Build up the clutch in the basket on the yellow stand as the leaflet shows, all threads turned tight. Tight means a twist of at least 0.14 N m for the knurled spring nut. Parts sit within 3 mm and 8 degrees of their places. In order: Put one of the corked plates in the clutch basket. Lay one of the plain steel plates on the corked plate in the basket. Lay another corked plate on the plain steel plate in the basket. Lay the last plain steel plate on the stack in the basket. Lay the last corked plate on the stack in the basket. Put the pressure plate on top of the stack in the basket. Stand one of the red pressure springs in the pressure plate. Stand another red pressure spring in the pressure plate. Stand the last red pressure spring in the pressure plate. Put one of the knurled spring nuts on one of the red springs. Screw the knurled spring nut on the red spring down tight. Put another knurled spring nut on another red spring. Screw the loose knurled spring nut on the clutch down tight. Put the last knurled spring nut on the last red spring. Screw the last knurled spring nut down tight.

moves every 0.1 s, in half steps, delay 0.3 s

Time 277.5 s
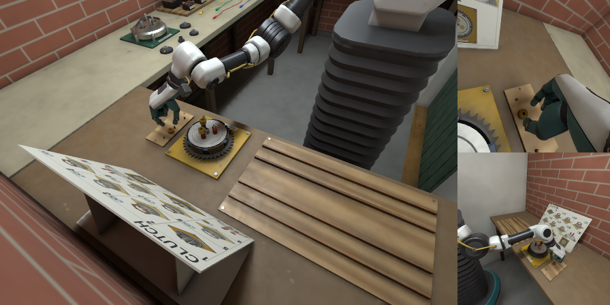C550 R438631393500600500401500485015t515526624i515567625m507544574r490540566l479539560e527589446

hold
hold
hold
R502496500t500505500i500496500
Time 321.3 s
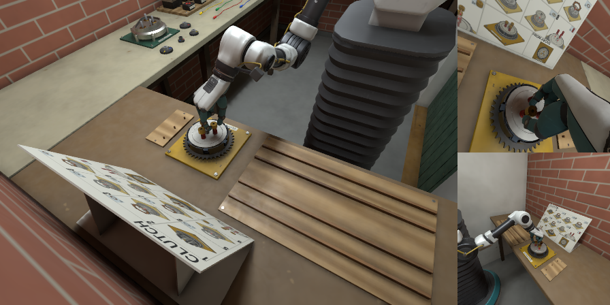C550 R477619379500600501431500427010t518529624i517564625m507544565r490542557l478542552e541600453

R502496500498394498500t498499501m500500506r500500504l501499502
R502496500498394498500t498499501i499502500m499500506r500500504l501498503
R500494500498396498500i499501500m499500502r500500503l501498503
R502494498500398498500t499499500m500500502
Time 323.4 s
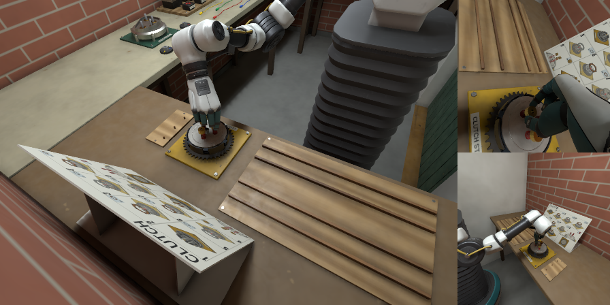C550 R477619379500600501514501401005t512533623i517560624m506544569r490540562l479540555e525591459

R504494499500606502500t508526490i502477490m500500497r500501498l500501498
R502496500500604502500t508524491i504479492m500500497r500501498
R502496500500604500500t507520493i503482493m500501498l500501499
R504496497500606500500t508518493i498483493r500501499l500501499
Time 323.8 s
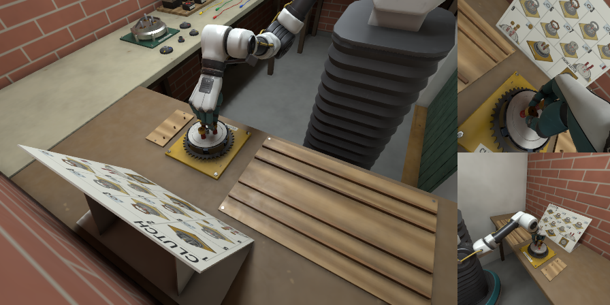C550 R477619379500600500446500416005t513533624i516560624m506544566r490540559l479540553e539600455

R504496497502596500500t508517495i498485494m500501499
R506494497502562502500t507515495i499487495r499501499
Rr499501499
Ri502486495r499501499
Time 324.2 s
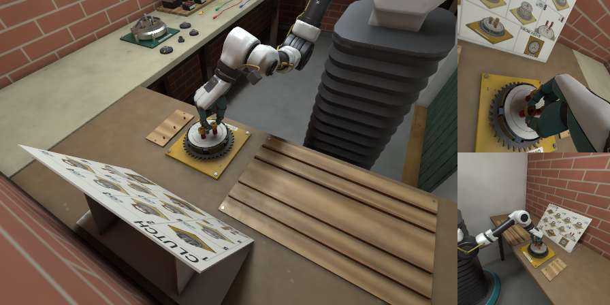C550 R477619379500600499404500472005t514532624i517561625m506545563r490541557l478541551e550601440

Rt505516494i503484494r500501499
Rt504518494i503482494
R504494497502508498500t501509497i501491497
R504494497502522498500t500499500i500501500
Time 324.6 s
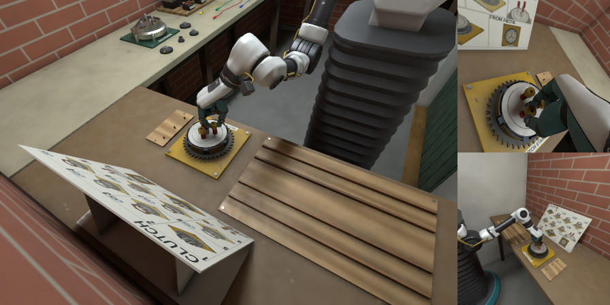C550 R477619379499600499400499490006t517533624i515562625m506545562r490542556l478542551e552601437

R504494497502514498500t500497500i500502500
R504496499502492500500i500502500r500499500
R502498502500456500500
R503498504500424500500
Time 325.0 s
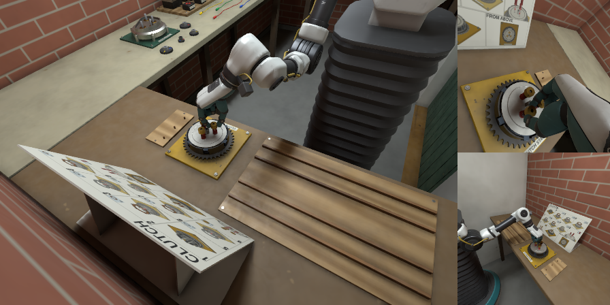C550 R477618378500600500400500499008t516532624i515563625m506545562r490543556l478542551e552600434

R503496504500402498500
R502496502500396500500
R504496499500396500500
R504496499500396498500t500499500m500500502r500500501l500499501
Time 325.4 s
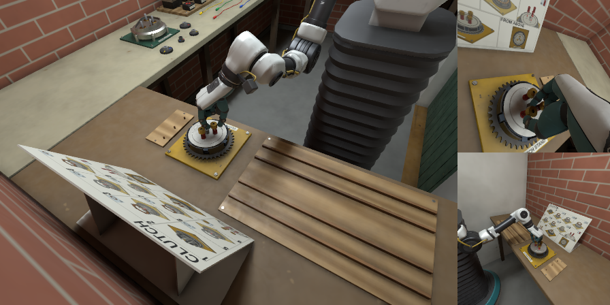C550 R477618379500600501407500464010t516530624i515565625m506545562r490542556l478542551e547601444

R504496499500396498500t500498500r500499504
R502496500498396498500t499498500l500499501
R502496500498394498500m500500502r500499504l500500502
R502496500498396498500i500501500m500497505r500500504l501499505
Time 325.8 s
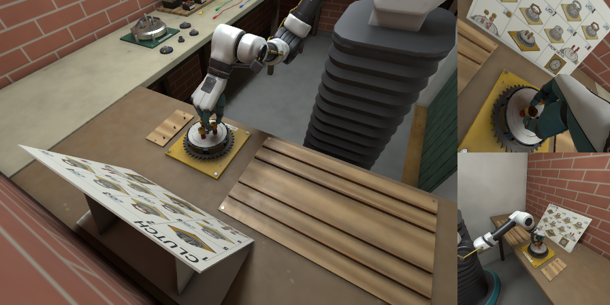C550 R477618379500600502453502412011t516529624i515565625m506545563r490541557l478541552e533597458

R502496500498396498500m500499504r500500504
R502496500500396498500t500499501m500498505r500500504l500500503
R504494499500418498500m500499504r500500502l500500502
Rr500500502l500499502
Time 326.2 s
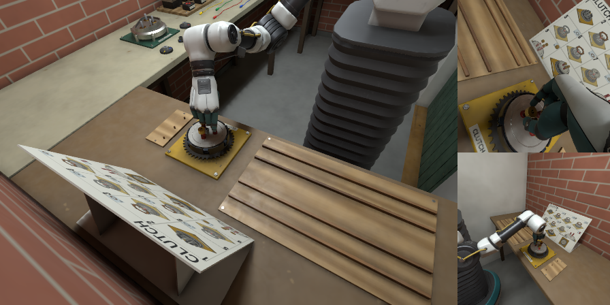C550 R477618379500600501522501402012t515528624i515566625m506543567r490540562l478540555e522587455

R504496501500488500500m500500502l501499502
Rm500501502
hold
Rt500506500i500496500m500502502
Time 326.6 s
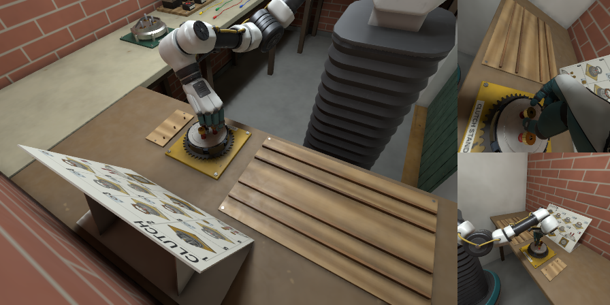C550 R477618378501600501562500422012t515527625i515566625m507542571r490540565l478539558e519582445

hold
R502496500i500496500
Rt500505498i500498499
Rt501514496i502490497m500500498r500500498l500501498
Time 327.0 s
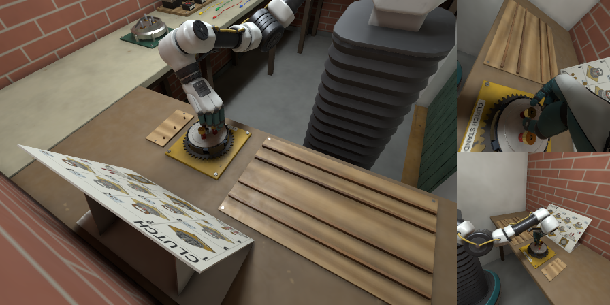C550 R477618379500600501563500422010t515529625i515565625m507543574r490540566l479539559e519582445

Rt501519493i502485494m500500497r500500497
R504496499500510500500t502525491i503479492m500500497l501500497
R504496499500544500500t502527489i504478490m500500497r500500497l501500498
R504496499500580502500t503528488i505477490m500500497r500500497l501500498
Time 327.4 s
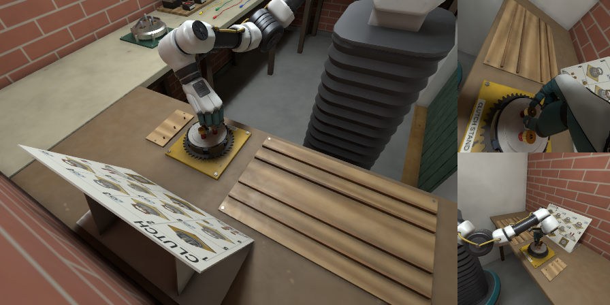C550 R477618379500600501563500422006t516531624i516561624m507544572r490540564l479540558e519582445

R504496501500600502500t503528489i504478491m500500497r500500497l500500498
R504496499498604502500t503527489i504479491m500500497r500500497l500500498
R504496499498606500500t504525490i504479491m500500497l500500498
R504496499500604500500t503523492i503481493m500500497r500501497l500501498
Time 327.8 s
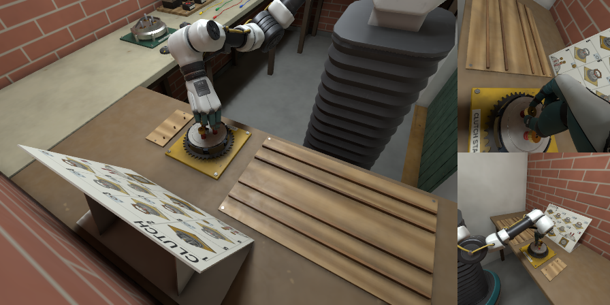C550 R477618379500600501523501403005t515532624i516560624m507544569r490540561l479540555e523588456

R502496498500604500500t504520493i503483494m500500497l500501498
R502496500502606502500t504519493i503484494m500500497
R504496499502606502500t504518494i503485495m500501498r499501499l500501499
R504496499502604502500t503516495i502486495
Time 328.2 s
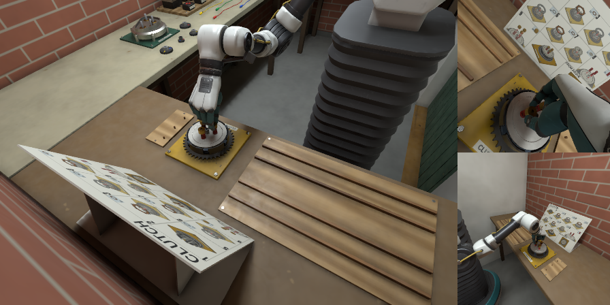C550 R477618379501600500454501411005t514532624i516561625m507544565r490541558l479540552e534597458

R504496499502604502500l500501499
R504496499502596502500r500501499
R504496499502562500500
hold
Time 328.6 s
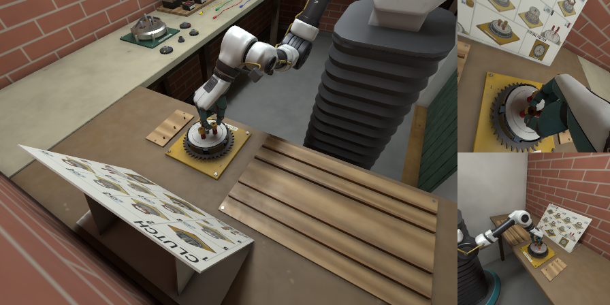C550 R477618379501600499407500464006t515533624i516562625m507545563r490542557l478542551e548602443

hold
R504496501502502500500t503515495r500501500
R504496501502514500500t501507498i501493498
R504496501502522502500t499500500i500501500r500499500
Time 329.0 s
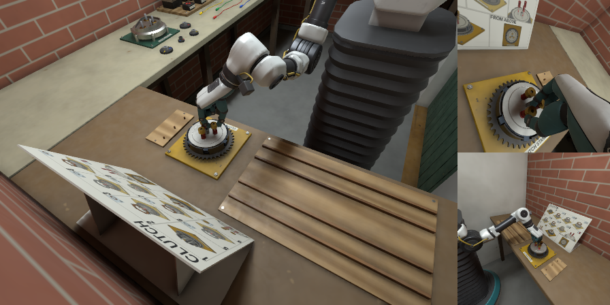C550 R477618379500600500400500490006t515533624i515562625m507545563r490542556l478542551e551600437

R504496501502506502500t499497500i500502500r500499500
R502496502500478500500t500497500i500503500
R502498502500442498500
R500498502500414498500
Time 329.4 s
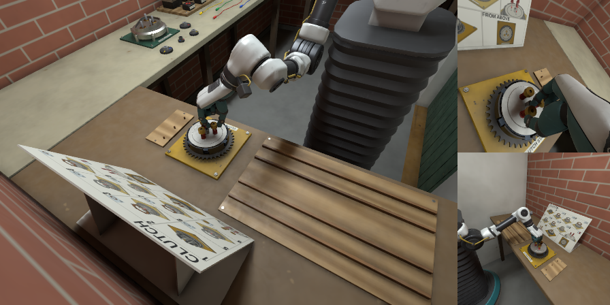C550 R477618378500600501400500498008t514532624i515564625m507545563r490542556l478542551e552600434

R502496502500400500500t500498500i500499500m500499504r500499502l500499501
R502494502498396500500i500499500m500498507r500499506l501498505
R504496499498394500500i499500500m500497505r500499506l500498504
R504496499500396500500i500501500m499498504l500500504
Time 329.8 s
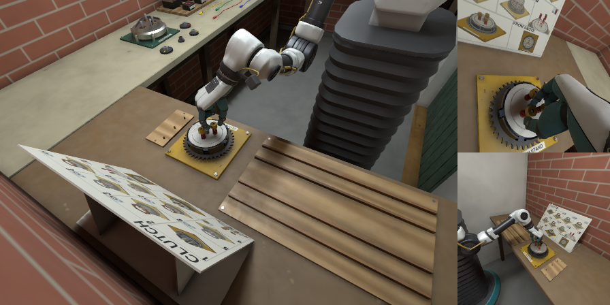C550 R477619379500600501413501450011t515529624i515566625m507545564r490542557l478542551e546601446

R504496499500396498500m499499503r500500502l500499504
R502496500500396498500r500500502l501499504
R502494500498394498500m500500502r500500502
R502494500498394498500m500501502r500500502
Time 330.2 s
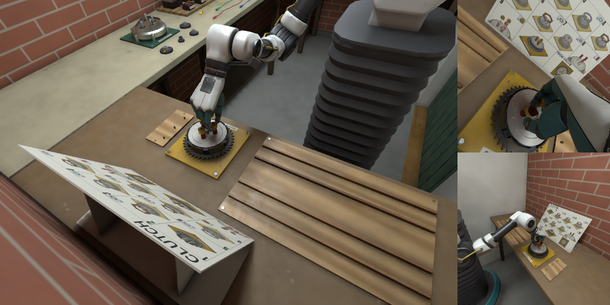C550 R477619379500600502467501406011t515528624i515566625m506542571r490541563l478540556e532596459

R500494500498396498500r500500502l500500501
R502494500500402498500
R504494497500434498500m500501501
Rm500501501
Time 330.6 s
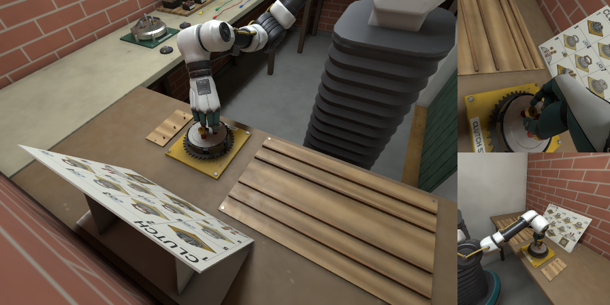C550 R477619379500600501537501407012t515528624i515567625m506542573r490541565l479539559e521586453

R502496502500494500500
R503496504
hold
hold
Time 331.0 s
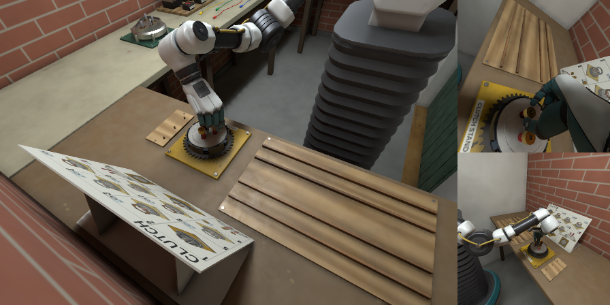C550 R477618378500600501563500422013t515527624i515567625m506543574r490541566l479539560e519582445

Rt501505500i500496500
hold
Rt500504500i500496500
Rt500503499i500498499
Rt501513496i501489496m500500498r500500498l500501498
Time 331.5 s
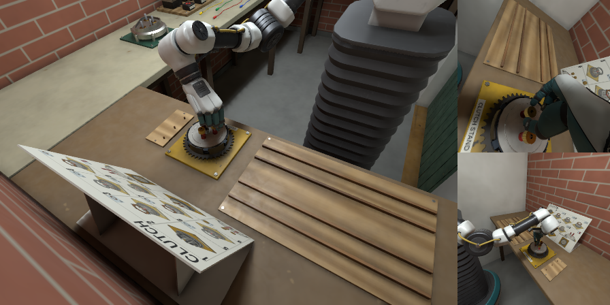C550 R477618379500600501563500422010t515529624i516565625m506543574r490541566l479539560e519582445

Rt502516495i502486495m500500497r500500497l501500497
R504496499500522500500t502518494i502485495m500500497l501500497
R504496499500560502500t503520493i503483494m500500497r500500497l501501497
R504496501500590502500m500500497r500500497l501500497
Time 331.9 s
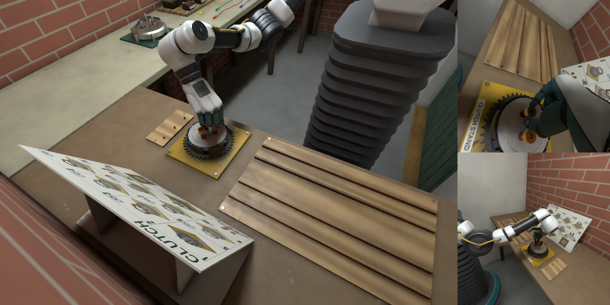C550 R477618379500600501563500422006t515531624i516561624m506544572r490541564l479539558e519582445

R504496501498602502500t502521492i503483493m500500497l500500498
R504496499498606500500t503523491i504480492m500500497r500500497l500500498
R504496499498606500500t504525490i504477490m500500497l500500498
R504496499500604500500t505527488i504474488m500500497r500501497l500501498
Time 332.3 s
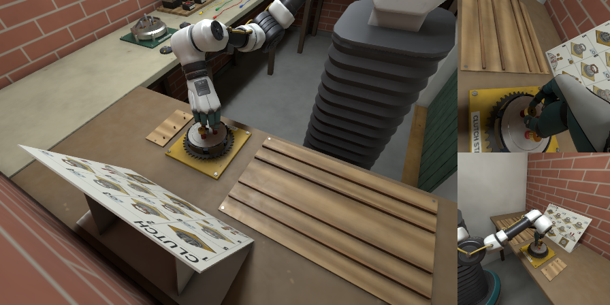C550 R477619379500600501516501401005t514532624i516561624m506544569r490540561l479539555e523589457

R506496497500604502500t507528488i502473487m500500497l500501498
R504496497502604502500
R502496500502606502500i504475488m500501498r499501499l500501499
R502496502502606502500t506525490i504477490
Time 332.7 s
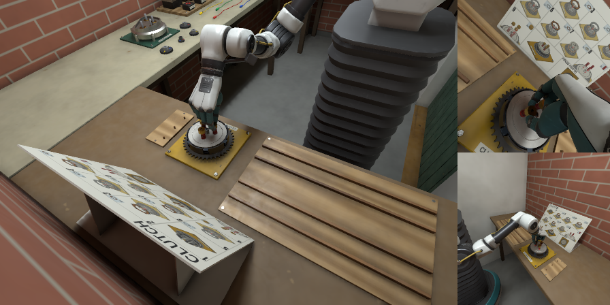C550 R477619379501600500447500415005t513533623i516561624m506544565r491541557l479540552e536598457

R504496501502604502500t505523491i504479491r499501499l500501499
R506494497502582502500r500501499
R503494495502546502500t508529487i496473486
Rt510529486i500471484
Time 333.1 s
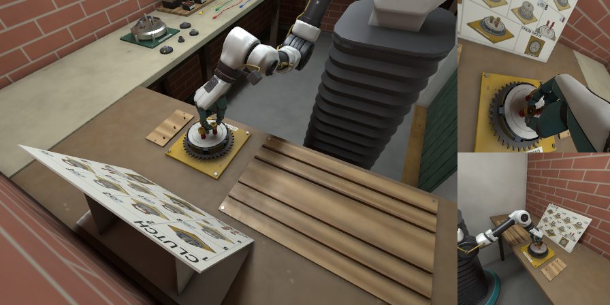C550 R477619379500600500404500471004t513534623i525560624m506545563r490542556l478541551e549601442

Rt510523491i500477490m500501499r500501499
Rt508521492i502480492
R504496501500500500500t502521492i504480492
Rt498520492i504479491
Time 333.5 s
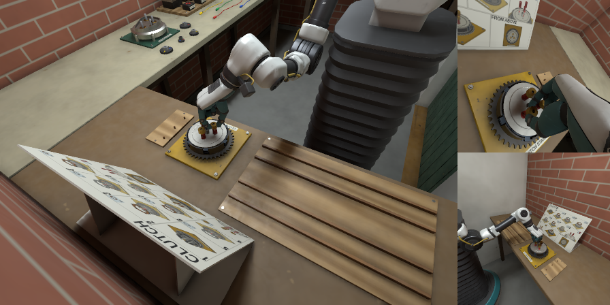C550 R477619378500600500400500490003t518535623i516560624m506545563r490543556l478542551e552600436

R504496497t497522491i501475489
Ri502475489
hold
R502496502500504500500t500515495i500483493
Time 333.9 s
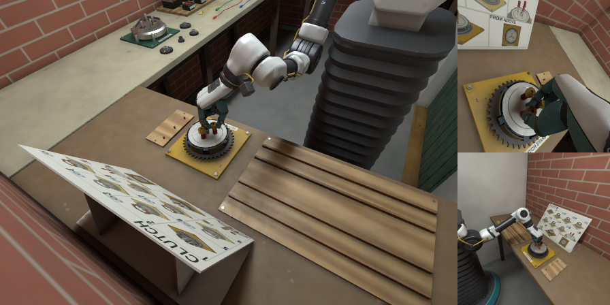C550 R477618378500600500400500491003t520535623i519561625m506546562r490543555l478542550e552600436

R503496506500516500500t501504499i503495499
R503496508500520500500t501499500i504501500
R503498506500502500500t501498499i503503500
R503498504502472500500
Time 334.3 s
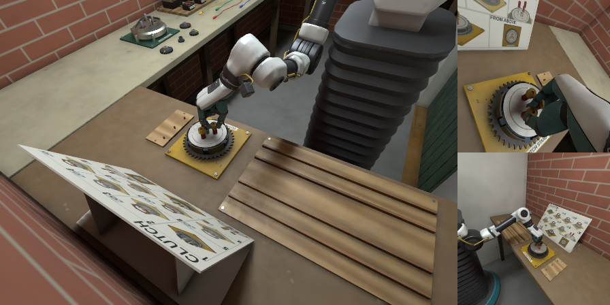C550 R477618378500600500400500495004t518534624i517561625m506546562r490543555l478542550e552600435

R503498504502436500500t500499500
R502496502500410500500
R502496502500398500500t495496501i495502500m500498512r500497511l501497509
R502496500498396500500t496500500i496501500r500497510
